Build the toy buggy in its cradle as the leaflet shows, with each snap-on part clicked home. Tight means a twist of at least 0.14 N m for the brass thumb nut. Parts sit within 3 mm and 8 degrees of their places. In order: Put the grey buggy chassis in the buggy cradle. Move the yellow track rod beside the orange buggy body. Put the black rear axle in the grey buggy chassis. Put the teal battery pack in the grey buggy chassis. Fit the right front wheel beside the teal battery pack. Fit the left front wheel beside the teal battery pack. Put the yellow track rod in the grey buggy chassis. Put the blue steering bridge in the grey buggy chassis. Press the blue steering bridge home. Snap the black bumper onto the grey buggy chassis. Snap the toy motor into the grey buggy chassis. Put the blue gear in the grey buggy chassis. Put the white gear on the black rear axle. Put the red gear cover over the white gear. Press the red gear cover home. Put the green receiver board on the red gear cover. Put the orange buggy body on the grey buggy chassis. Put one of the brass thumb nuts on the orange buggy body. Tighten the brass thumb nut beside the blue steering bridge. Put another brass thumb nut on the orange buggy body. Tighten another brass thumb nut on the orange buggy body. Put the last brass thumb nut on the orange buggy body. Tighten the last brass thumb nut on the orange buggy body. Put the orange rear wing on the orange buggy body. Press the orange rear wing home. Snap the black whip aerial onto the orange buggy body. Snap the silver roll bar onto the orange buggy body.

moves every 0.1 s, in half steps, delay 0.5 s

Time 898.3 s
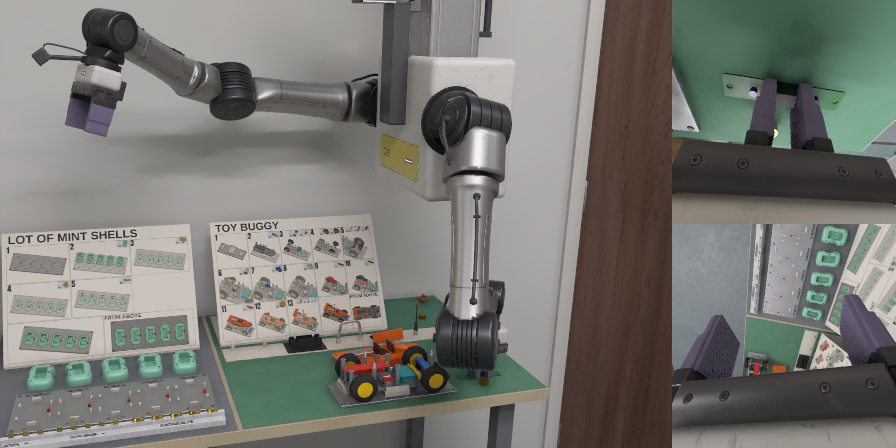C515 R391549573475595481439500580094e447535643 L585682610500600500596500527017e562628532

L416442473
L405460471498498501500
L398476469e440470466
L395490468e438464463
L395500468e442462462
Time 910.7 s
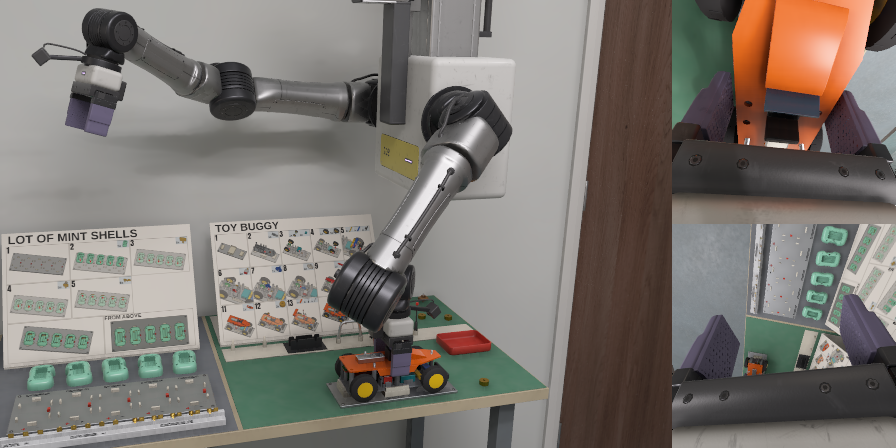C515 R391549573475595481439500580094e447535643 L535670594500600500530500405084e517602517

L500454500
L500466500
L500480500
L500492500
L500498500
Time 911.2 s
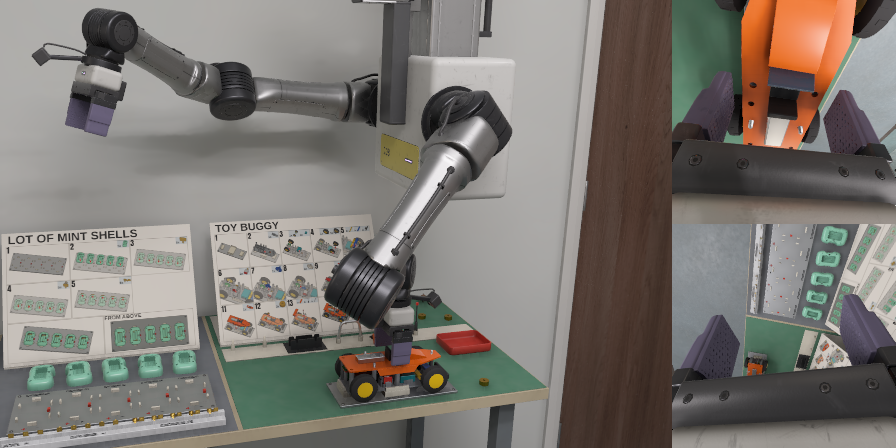C515 R391549573475595481439500580094e447535643 L535660594499600500530500405084e516600516

hold
hold
B496500498
B488500493
B475500486
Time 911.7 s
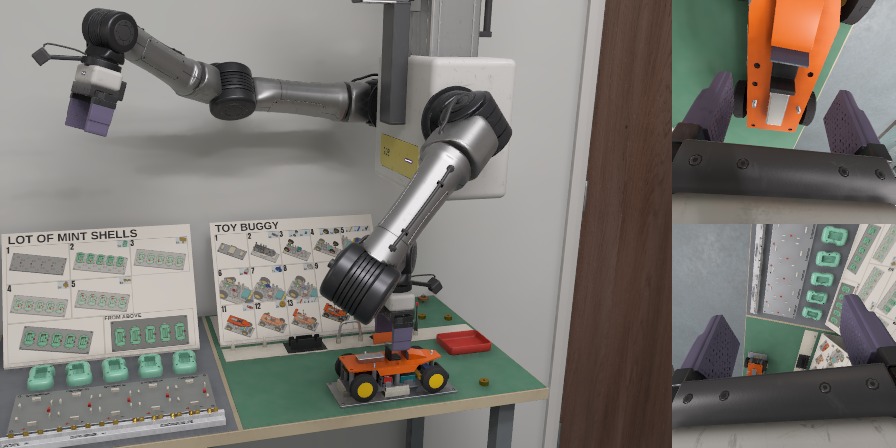C515 R391549573475595481439500580094e447535643 L535656594500600500530500405084e515598516

B462500478
B451499471
B444498466
B438496463
B436494462
B436493462
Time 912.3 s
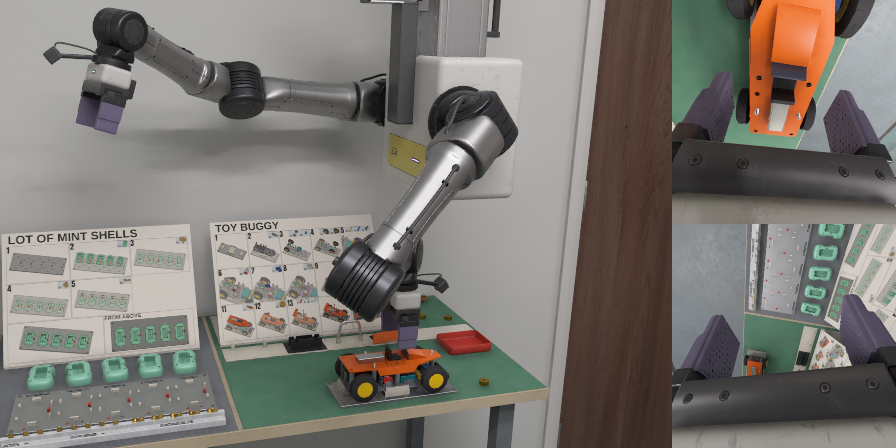C515 R400548585475595482443500582094e457535650 L545656598500600500525500403084e519598520

B440492464
B447491467
B457491472
B467492479
B478495486
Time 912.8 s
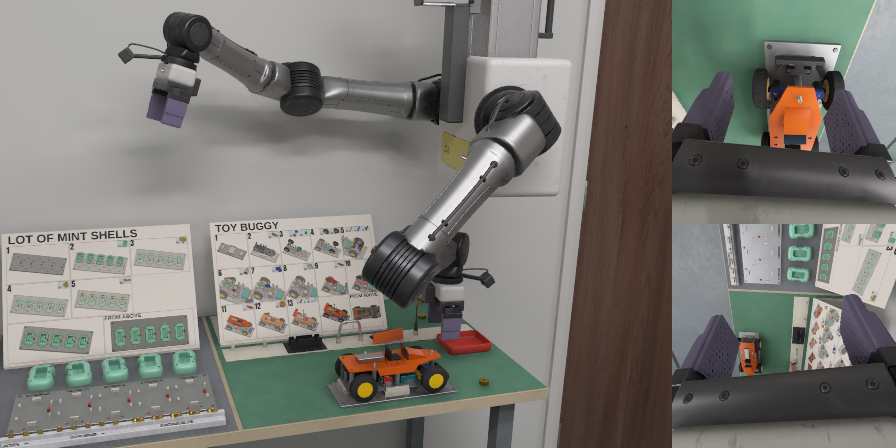C515 R424549615473595486454500589094e491535675 L569656611500600500513500401084e535598537

B490498494
hold
hold
hold
hold
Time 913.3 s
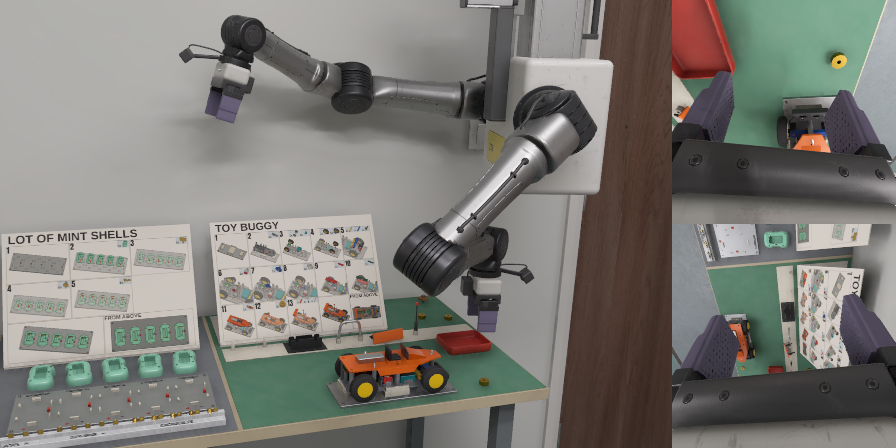C515 R444549639471595488463500593094e515535691 L588656620500600500504500400084e547598550

hold
hold
L497504478500492500500
L497512453500484500500
L496532427500476500500e558484408
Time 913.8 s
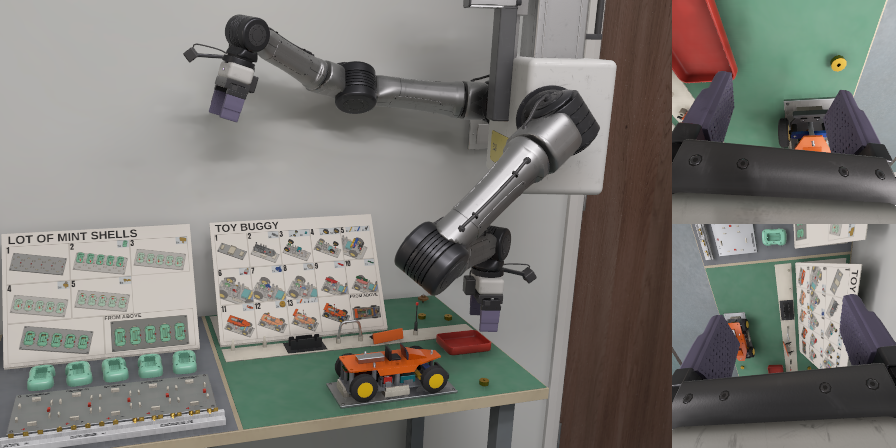C515 R443549638471595488463500593094e515535691 L588656620500600500504500400084e547598550

L493550420500472500500e582486397
L495552430500474500500
L496542452500482500500
L496526476500488500500
L498512490
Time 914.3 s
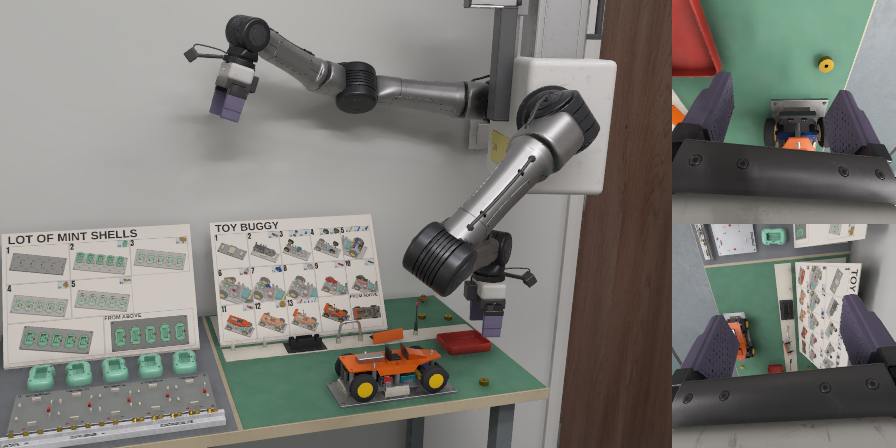C515 R443548638471595488463500593094e516535691 L587660612500600500514500401084e553596539

L499504496500498500500
L500502497
hold
hold
hold
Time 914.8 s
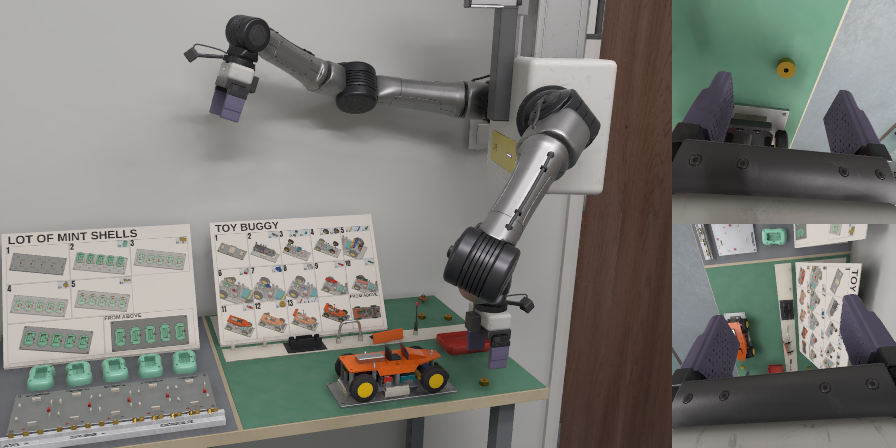C515 R443549638471595488463500593094e516535691 L586669600500600500529500404084e564593527

hold
L498500501
hold
L498500501
L498500501
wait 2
L499508498500500500460
L499516498500500500460
L500518500500500500460
L501518502
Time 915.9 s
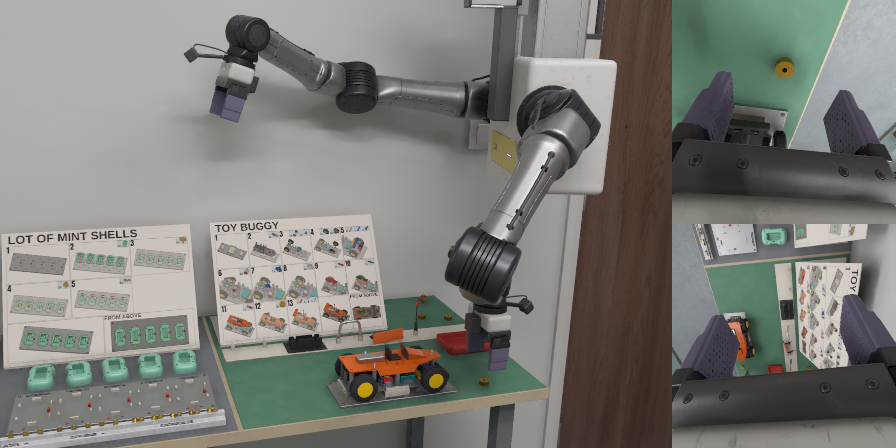C515 R443549638471595488463500593094e516535691 L586669600500600500529500404084e564593527

L500518500
L502520499500500500460
L502520499500500500462
L499520498
L499518498
L500518500
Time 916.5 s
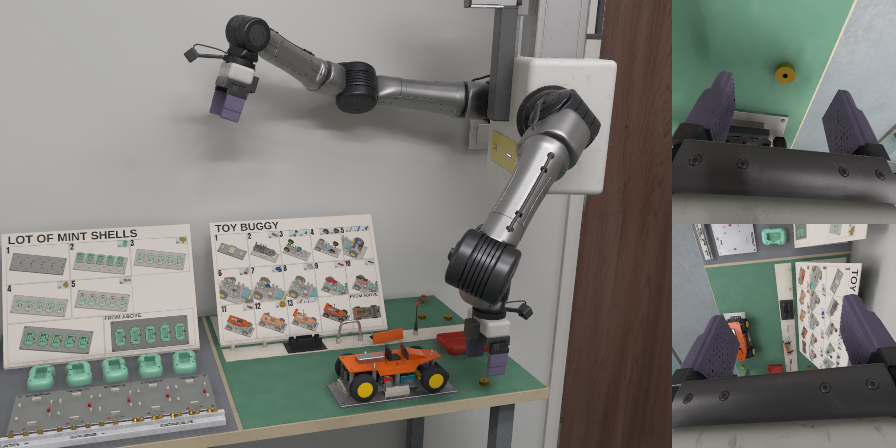C515 R443549638471595488463500593094e516535691 L585674600500600500529500404068e565595528

L500520500
L500520500
L500514500
L501506502
L500502500
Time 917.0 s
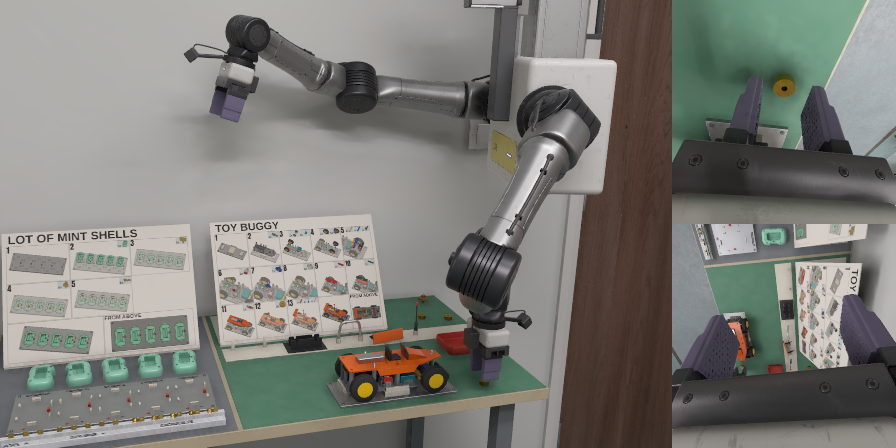C515 R443549638471595488463500593094e516535691 L585678600500600500529500404030e565597529

hold
hold
hold
L500500500500500500479
hold
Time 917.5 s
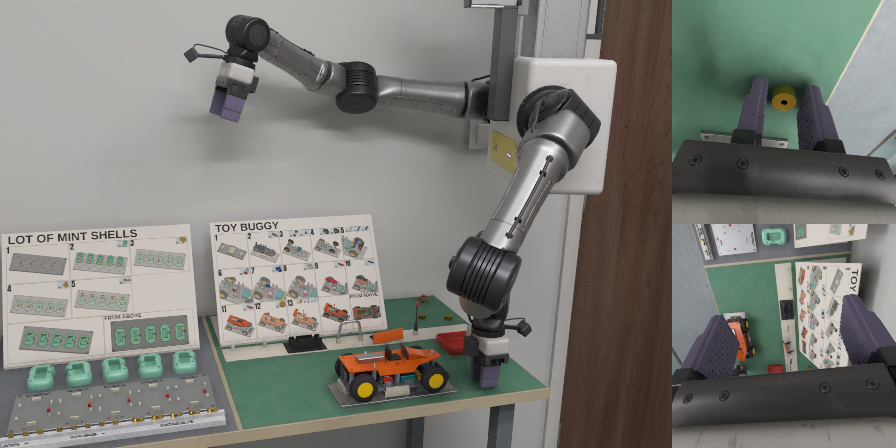C515 R443549638471595488463500593094e516535691 L586682600500600500529500404030e566598530

hold
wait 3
L498496501500498500500
L497480500500486500500
L493458500500472500500
L476440500500454500500
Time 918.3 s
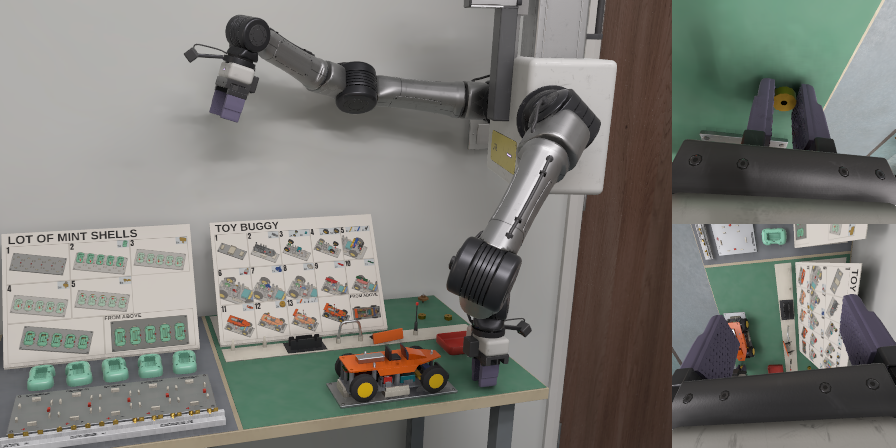C515 R443549638471595488463500593094e516535691 L586682600500600500529500404018e566598530

L457430501500438500500
L439432503500430500500
L429440503500428500500
L419454503500428500500e488476489
L416466502500432500500e483480497
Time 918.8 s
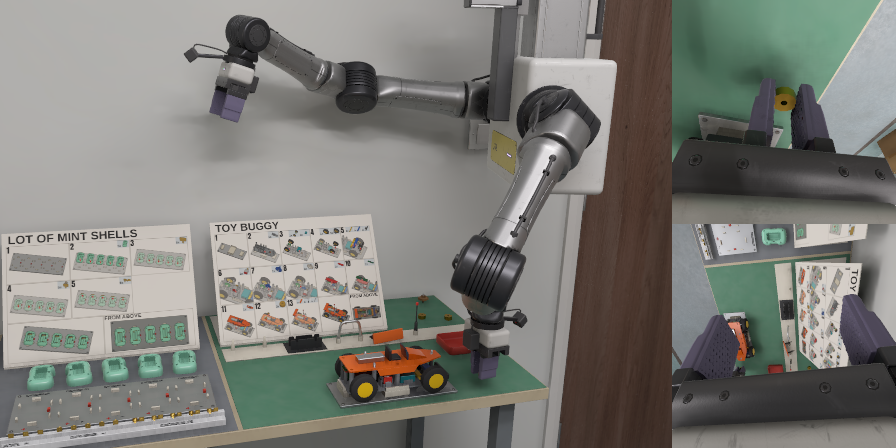C515 R443549638471595488463500593094e516535691 L582672600500600500553500415018e568596526

L431482502500446500500
L452494502500462500500
L472500502500478500500
L486500500501488502500
L494500502
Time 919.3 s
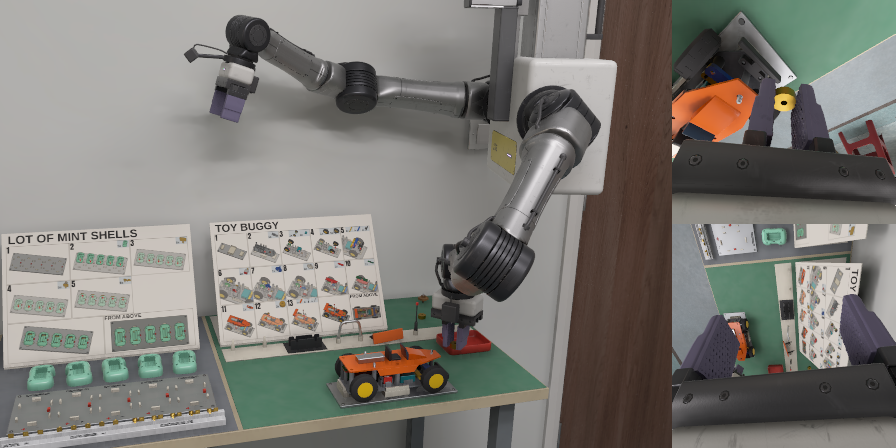C515 R443548638471595488463500593094e516535691 L562659600500600500593500464018e566589522

hold
hold
hold
hold
L500512497
